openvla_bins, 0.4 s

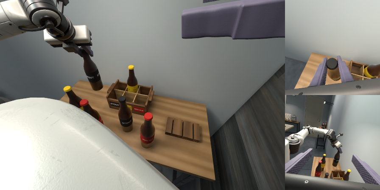R 82 -118 151, -86 -18 48, 45 -71 55, 128. L -253 -187 524, -9 3 100, 99 -9 9, 30. Base. Camera 1361, 0 -69 -73

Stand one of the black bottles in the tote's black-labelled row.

128 128 128 128 128 128 255 195 109 138 128 168 170 0 128 128 128
